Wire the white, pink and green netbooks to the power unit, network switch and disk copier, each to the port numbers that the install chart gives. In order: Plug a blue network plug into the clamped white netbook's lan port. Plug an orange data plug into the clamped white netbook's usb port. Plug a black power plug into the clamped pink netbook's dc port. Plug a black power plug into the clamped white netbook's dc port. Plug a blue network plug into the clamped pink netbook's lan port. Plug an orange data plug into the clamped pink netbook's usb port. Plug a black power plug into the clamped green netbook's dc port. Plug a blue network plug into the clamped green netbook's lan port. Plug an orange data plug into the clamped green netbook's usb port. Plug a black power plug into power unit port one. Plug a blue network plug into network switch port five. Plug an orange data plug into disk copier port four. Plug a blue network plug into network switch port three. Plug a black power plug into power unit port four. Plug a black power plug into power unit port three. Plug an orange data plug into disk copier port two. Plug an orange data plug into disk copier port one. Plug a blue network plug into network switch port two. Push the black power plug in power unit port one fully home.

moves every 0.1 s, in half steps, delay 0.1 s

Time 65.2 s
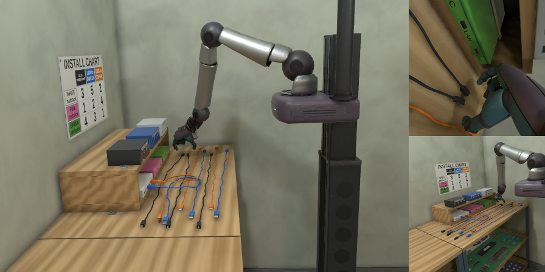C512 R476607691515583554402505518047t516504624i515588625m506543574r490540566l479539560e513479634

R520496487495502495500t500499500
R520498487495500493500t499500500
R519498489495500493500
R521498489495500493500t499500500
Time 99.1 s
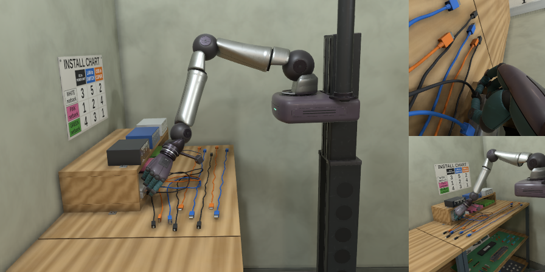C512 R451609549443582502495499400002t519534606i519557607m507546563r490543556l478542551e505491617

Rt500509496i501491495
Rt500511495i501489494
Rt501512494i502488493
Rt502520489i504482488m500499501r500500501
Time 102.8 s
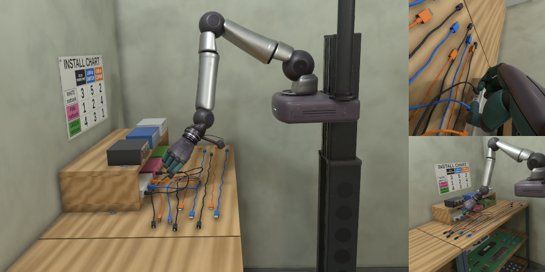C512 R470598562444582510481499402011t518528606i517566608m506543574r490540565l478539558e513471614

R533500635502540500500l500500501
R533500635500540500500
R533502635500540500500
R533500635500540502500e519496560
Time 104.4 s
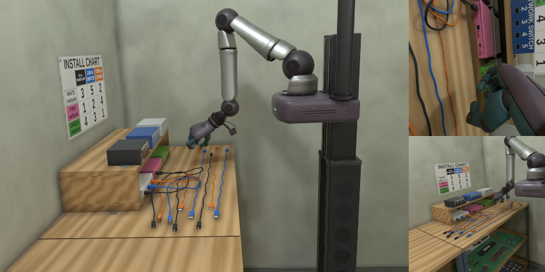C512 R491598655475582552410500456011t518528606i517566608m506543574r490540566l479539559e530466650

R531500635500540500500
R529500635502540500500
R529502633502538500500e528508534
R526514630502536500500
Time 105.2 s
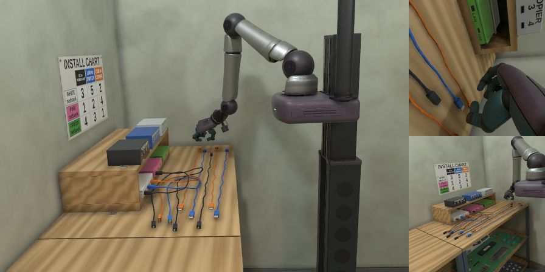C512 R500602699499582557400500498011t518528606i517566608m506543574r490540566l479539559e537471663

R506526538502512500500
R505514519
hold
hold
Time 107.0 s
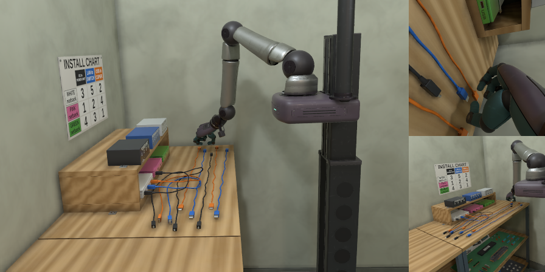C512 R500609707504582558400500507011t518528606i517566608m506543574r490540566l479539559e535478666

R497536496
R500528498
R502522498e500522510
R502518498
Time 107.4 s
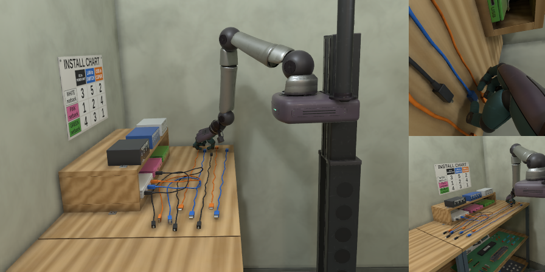C512 R500615707505582558400500508011t518528606i517566608m506543574r490540566l479539559e533484666

hold
hold
Ri500499500
hold
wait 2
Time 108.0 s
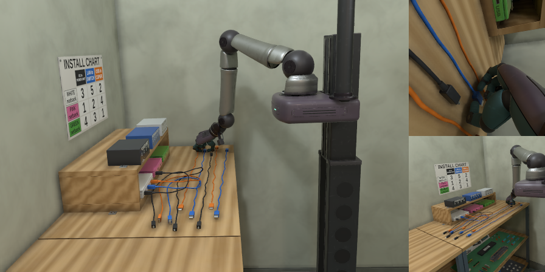C512 R499617707505582558400500508011t518528606i517566608m506543574r490540566l479539559e533486668

Rt500505500i501495500
hold
Ri501495500
Ri500495500
Rt500501500i500495500
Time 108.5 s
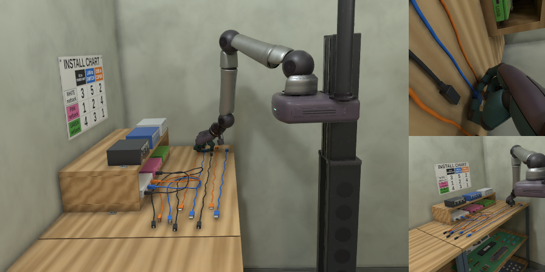C512 R499617707505582558400500508005t518533606i518562608m506543574r490540566l479539559e533486668

Rt500499499i500498499
R504502499t500505497i501493496m500500498r500500498l500500498
Rt501511495i502489494m500500497r500500497
R502500500t501508497i502491496m500500497l501500497
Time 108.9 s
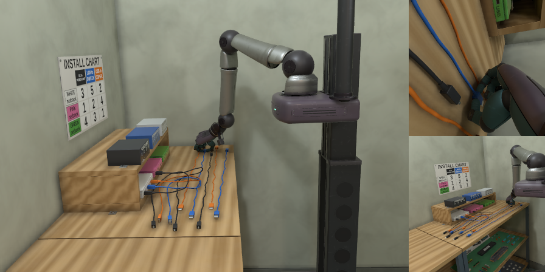C512 R500618707505582558400500508003t518533606i518559607m506543573r490540565l478539558e533486668

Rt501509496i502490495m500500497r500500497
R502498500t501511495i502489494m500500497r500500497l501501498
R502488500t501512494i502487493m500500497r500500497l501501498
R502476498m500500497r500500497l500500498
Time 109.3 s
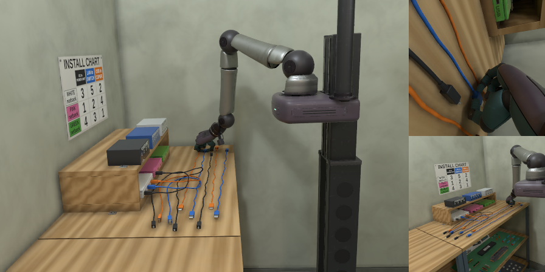C512 R500617707505582558400500508003t518533606i518559608m506543569r490540561l479540555e533486668

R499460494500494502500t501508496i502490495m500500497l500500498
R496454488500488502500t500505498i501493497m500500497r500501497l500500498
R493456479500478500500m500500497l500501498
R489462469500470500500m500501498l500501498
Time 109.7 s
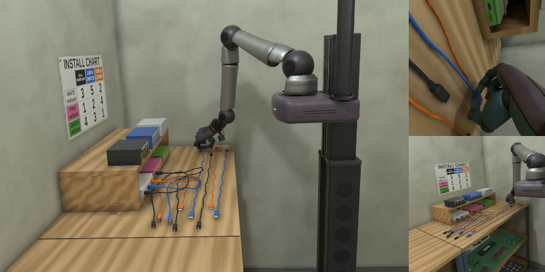C512 R499612706502582558400500504003t518533606i518559608m506543565r490541558l479540553e535482667

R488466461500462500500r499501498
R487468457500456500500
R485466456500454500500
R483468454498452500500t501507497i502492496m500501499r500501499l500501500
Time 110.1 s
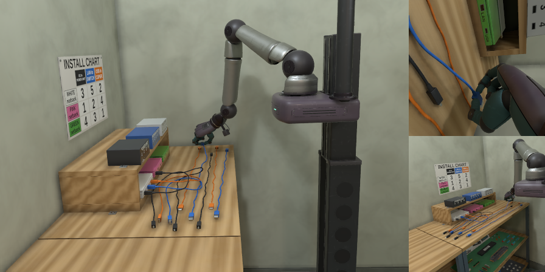C512 R496606699490581557402500482003t518533606i518559608m506544563r490542556l478541551e539476667

R482468452498452500500t501508496i502491495
R484470448498452500500t501509495i502490494
R483472442498452500500t501511495i502489494r500501500e531478507
R482474436498452500500t501512494i502488493e525482504
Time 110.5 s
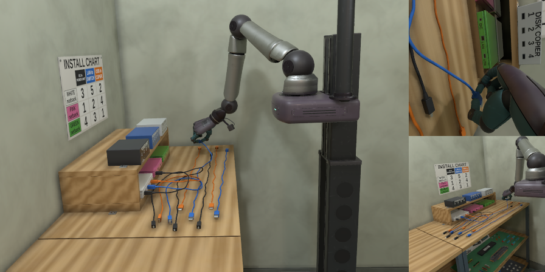C512 R493601691474582552410500455004t518533606i518559608m506545563r490543556l478542551e544471669

R480480426498452500500e514486500
R479484414500452500500e501488492
R478492396500454500500t501513493
R476496382500454500500
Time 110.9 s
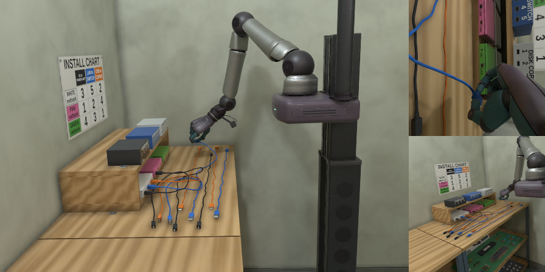C512 R489598678462582542426500432004t518533607i518559608m506545563r490543556l478542551e547468669

R474498372498452500500t501511495i502489494
R474500370498452500500t501507497i502493496l500500499
R476500370498452500500t500505497i501494497
R476502368498454500500
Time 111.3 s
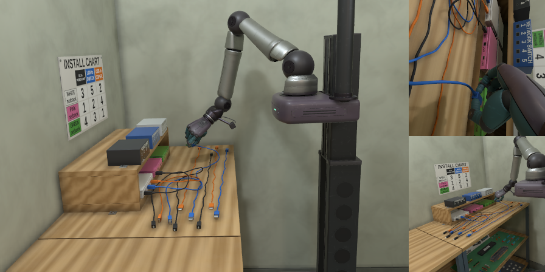C512 R484598657451582530447500415004t518533607i519559608m506545563r490543556l478542551e542468665

R474502370498452500500e459506470
R472502373500454500500e456510466
R469506379500456500500t501506497
R469514389500462500500t501507496i502492495l501500501
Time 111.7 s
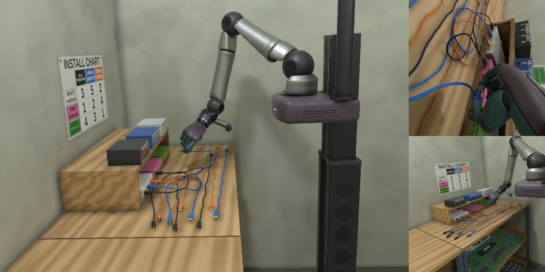C512 R479598635445582516472500404004t518533606i518559608m506545563r490543556l478542550e535469659

R464522408498468498500t500505497i501494496
R460530427498476500500
R461536443498484500500i501494497
R461538455500488500500t501505498
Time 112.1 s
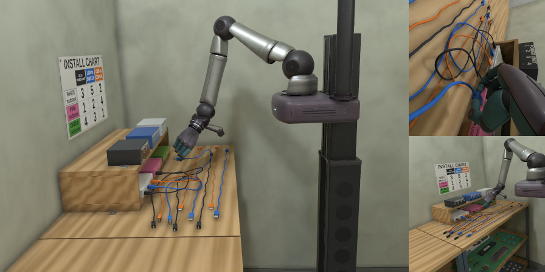C512 R472602619444583505490499400004t518533606i518559608m506545563r490543556l478542551e527473653

R460532466500492500500
R458526476500494500500
R462518488
R469510497
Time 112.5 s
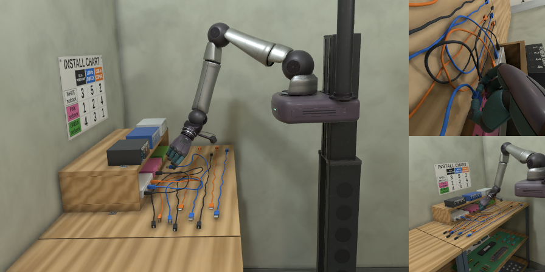C512 R465608613444583502495499400004t518533606i518559608m506545563r490543556l478542551e521480649

R482504501
hold
hold
hold
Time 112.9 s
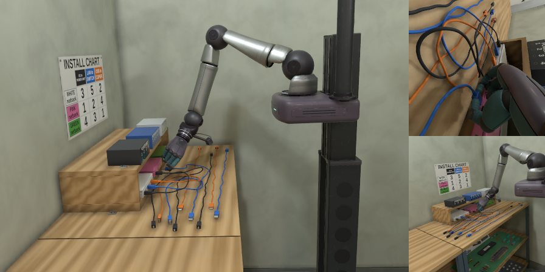C512 R462609613444583502495499400004t518533606i518559608m506545563r490543556l478542551e519482647

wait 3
R502500502
hold
hold
R496498501
R490498502500498502500
R486498502
R484498502
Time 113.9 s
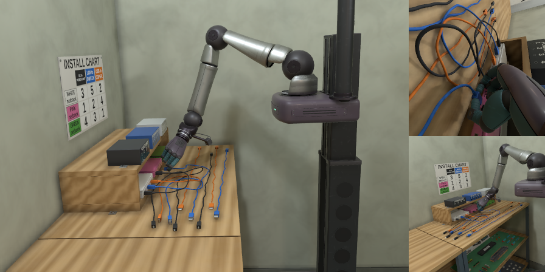C512 R461609613443582502496499400004t518533606i518559608m506545563r490543556l478542551e518482647

R486498502
R488498502
R490498502
R490498502
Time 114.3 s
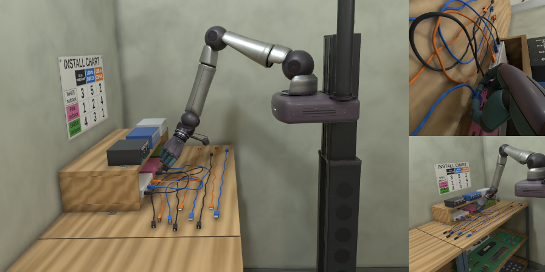C512 R458609614443582502496499400004t518533606i518559608m506545563r490543556l478542551e517483646

R492498499
R490498500
Rt500506497i501493497
Rt500508496i501492496
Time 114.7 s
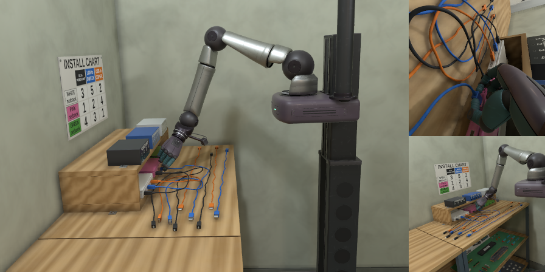C512 R457609613443582501496499400004t519533606i519559608m506545563r490543556l478542551e517483645

Rt500509496i502491496
Rt500510495i502490495
Rt500511494i502489494
Rt500513494i502488493
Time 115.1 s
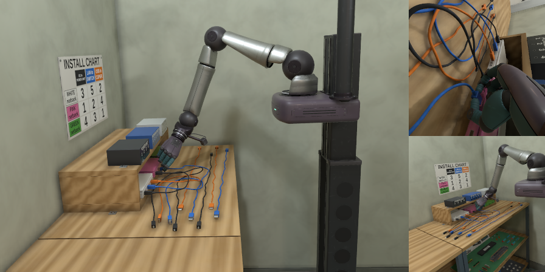C512 R456609613443582501496499400004t519533606i519559608m506545563r490543556l478542551e517483645

R496500503t501520488i504481487m500500501r500499500
R494498503500498500500t503529480i505474479
R492498501t503530478i504473477
R490498502
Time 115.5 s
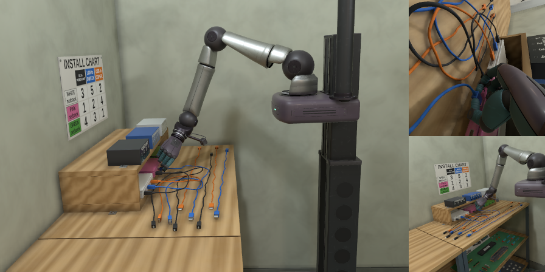C512 R456609614443582501497499400003t519534606i519559608m506545563r490543556l478542551e517483645

R490498504500498500500t503530477i507472476m500500499r500501499
R488498504500496502500i507471476
R486498504
R484496502500496502500
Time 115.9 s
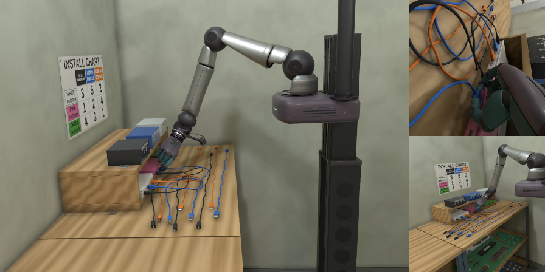C512 R456609614443582500499499400003t519535606i518560608m506545563r490543556l478542551e516484644

R482496503
R480496503500498500500
R480496503500498500500
R482498503500498500500
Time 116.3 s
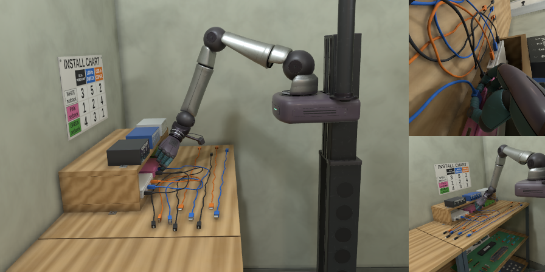C512 R454609614443582499500499400002t520535606i518560608m506545563r490543556l478542551e516484643

R484496502
R482496503500498502500
hold
hold
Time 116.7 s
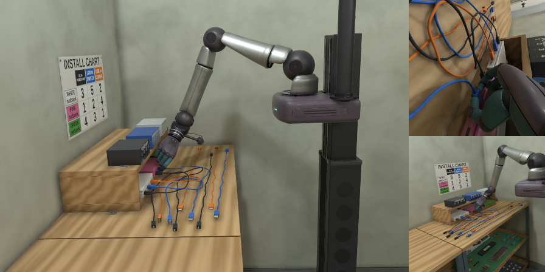C512 R454609614443582498502499400002t521535606i518560608m506545562r490543556l478542551e515484643

hold
R492498501t500516491i503482490e503500506
R500498502500500500500t499500500i500499500e503500508
R502500502t500498500i500502500
R504498501t500496500i499505500
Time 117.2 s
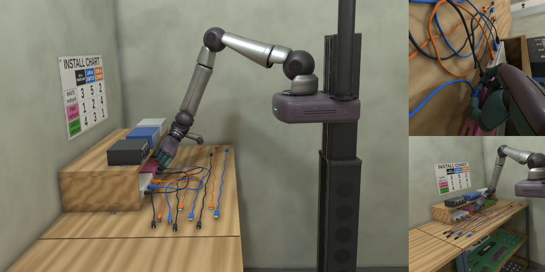C512 R454608614443582498502499400003t521535606i519560609m506545562r490543556l478542551e515484643

R510490500t499493500i499506499m500499503r500499502l500499501
R520478501t498494500i499505499m500499506r500500504l500500503
R533468503500502500500t497497500i499502499r500499504l500499504
R546464509500506500500m500500506r500497504l501497504
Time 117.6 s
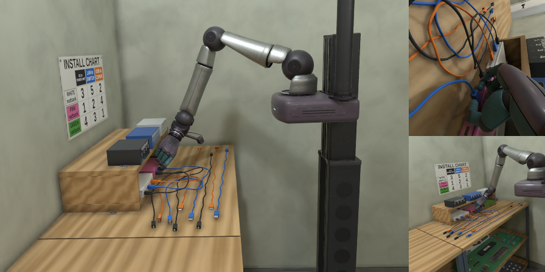C512 R455607614443582498502499400012t520528606i518567608m506544567r490543559l478542553e517481644

R566460520500514500500i500499500m500500506r500497504l501498505
R582460534500520500500t499500500r500499504
R589464555500530500500r500501503
R582470572500540500500m500500501r500500502l500500502
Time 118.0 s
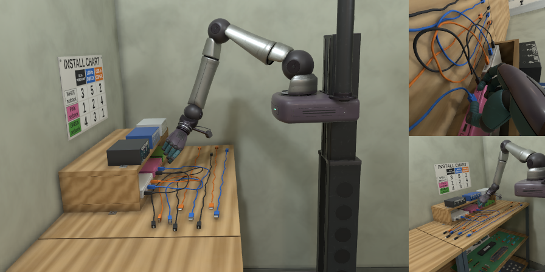C512 R464601617443582502496499400012t518528606i517566608m506544573r490540563l479539558e522474648

R564482587502546500500r500500502
R545490594502548500500
R529498599500548500500m500500501e542492538
R523500600500548500500e535496533
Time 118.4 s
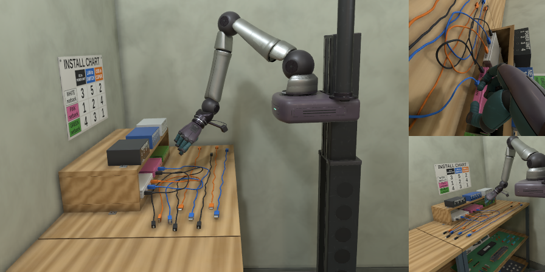C512 R476597631445582516472500404012t518528606i517566608m506544574r490540566l479539560e532468656

R521500598500548500500e531498528
R521500598502548500500
R521500598502548500500
R522500600502548500500
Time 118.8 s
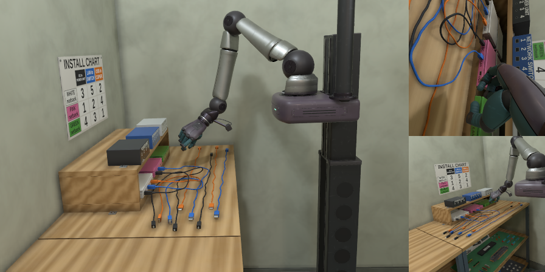C512 R479598648452582530446500416012t518528606i517566608m506544574r490541566l479539560e538468661

R522500600500550500500
R522500600500550500500
R522500600500550502500
R520500600502548502500
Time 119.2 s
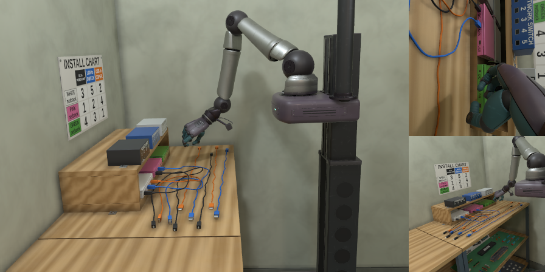C512 R483598668464583544422500437012t518528606i517566608m506544574r490541566l479539560e541468663

R520500600502548500500
R520500600502548500500
R522500600502548500500e501504504
R520498600502548500500
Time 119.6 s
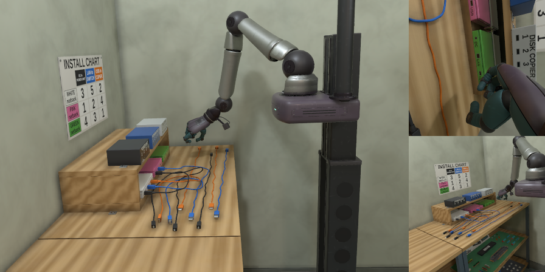C512 R486598683476582551409500458012t518528606i517566608m506544574r490541566l479539560e541468664

R520500602502548500500
R518502602502548500500
R518514602502548500500
R518526602500544500500
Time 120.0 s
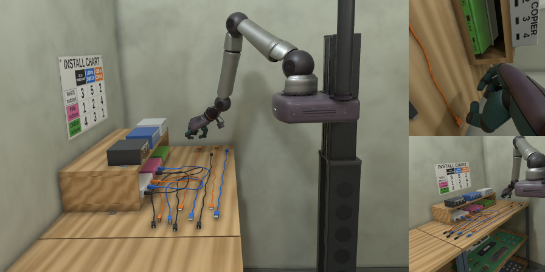C512 R490598701491582556401500485012t518528606i517566608m506544574r490541566l479539560e540469664

R514536593500536500500
R510542577500526500500
R507536556502518500500
R504526538502512500500
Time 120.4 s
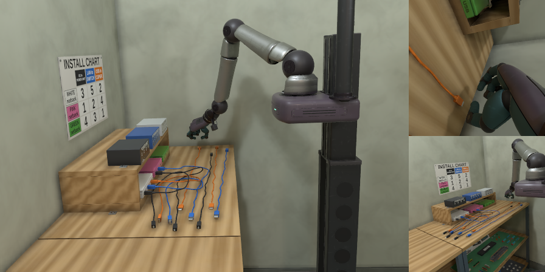C512 R493604717505582557400501507012t518528606i517566608m506544574r490541566l479539560e537476666

R503514520
hold
hold
hold
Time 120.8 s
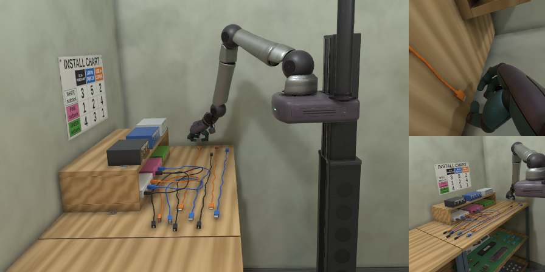C512 R493608723508582557401501512012t518528606i517566608m506544574r490541566l479539560e535481667

hold
hold
hold
R501498496
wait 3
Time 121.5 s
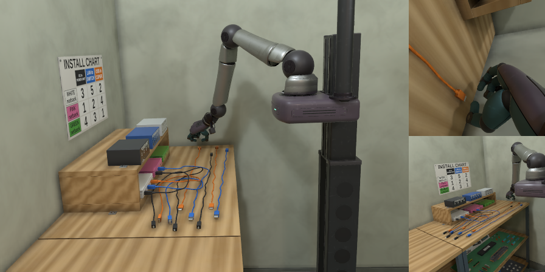C512 R493608722508582557401501512012t518528606i517566608m506544574r490541566l479539560e535481667

R502506500500494502500
R502514498500490502500
R504526499500482500500
R504532497500480500500
R502534500500482500500
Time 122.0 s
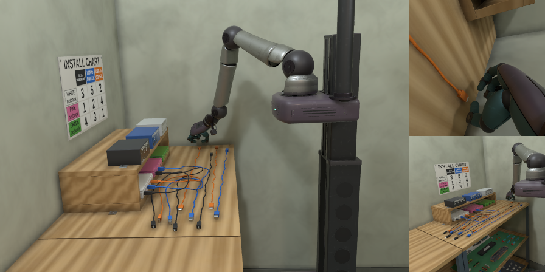C512 R493610722505582557400500508012t518528606i517566608m506544574r490541566l479539560e537483669

R502534498500488502500e520532527
R502528498
R502524498500496500500
R502514500
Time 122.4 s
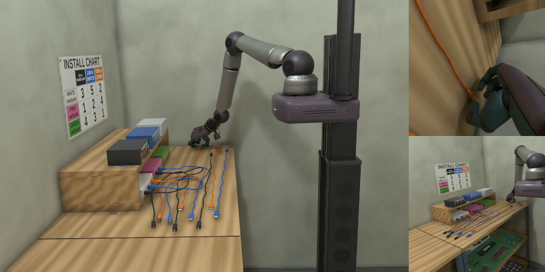C512 R493616722500582557400500499012t518528606i517566608m506544574r490541566l479539560e540488674

hold
hold
hold
Rt500504501i501496501
hold
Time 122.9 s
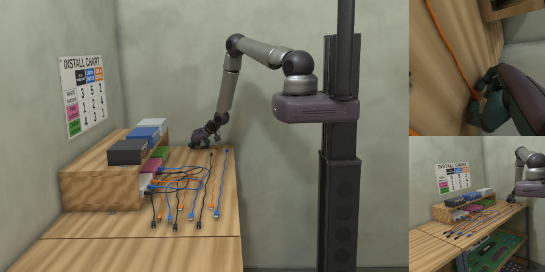C512 R493618722499582557400500498012t518528606i517566607m506544574r490541566l479539560e540490675

Rt500504500i501495500
Ri500495500
Rt500502500i500495500
Rt500498500i499500500
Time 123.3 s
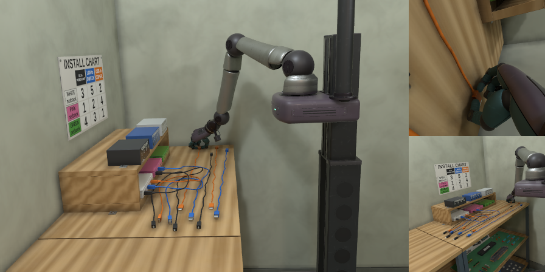C512 R493617722499582557400500498005t518532606i518562608m506544574r490541566l479539560e540490675

Rt501502498i501497498m500500499r500500499l500500499
Rt501507496i502492496m500500497r500500497l500500497
Rt501511494i502489494l501500497
Rt501510495i502490495m500500497r500500497
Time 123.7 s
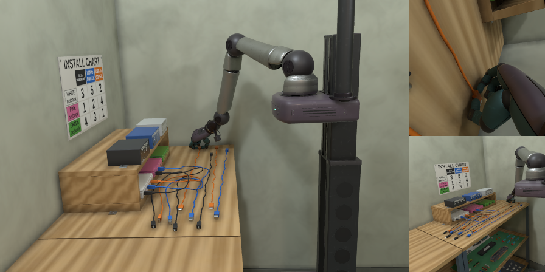C512 R493618722499582557400500498004t518533605i519560607m506544572r490541564l478539558e540490675

Rt501511495i502488495m500500497r500500497l501501497
Rm500500497
R502494498m500500497r500500497l500500498
R502482498m500500497r500500497l500500498
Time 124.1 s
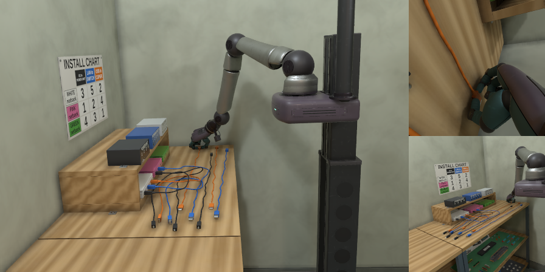C512 R493617722499582557400500498004t518533606i519560607m506544569r490540561l479540555e540490675

R501468496500498500500
R500456490500492500500t500508496i500492496m500500497r500501497l500501498
R501454480500484500500t500504498i500495498m500500497l500501498
R500458472500474500500i501495497
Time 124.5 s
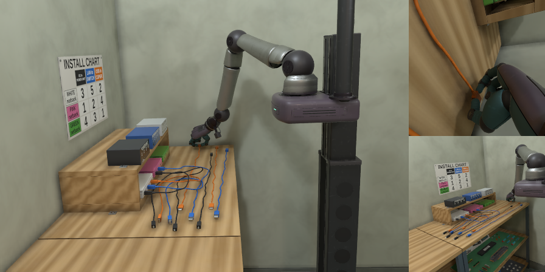C512 R493613722498582557400501496004t518533606i518560608m506544565r491541557l479540553e541486674

R500462464500466500500i501495497m500501498r499501499l500501499
R500466458500460500500l500501499
R499466454498456502500t500506497i501494497r499502499
R498466450498454500500t500507496i501492496
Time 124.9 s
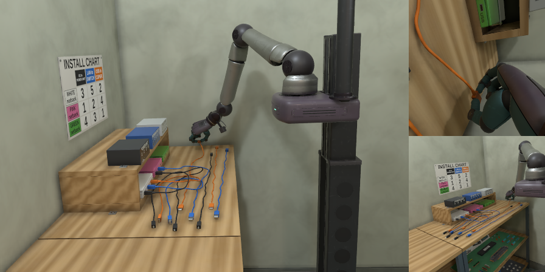C512 R492607716487582556403501477004t518533606i518560608m506545563r490542556l478542551e548480676

R496466448498454500500t501508495i502491495
R495468444500454500500t501510495i502490494
R494470438498452500500t501511495i502489494
R494474432498452500500t501511494
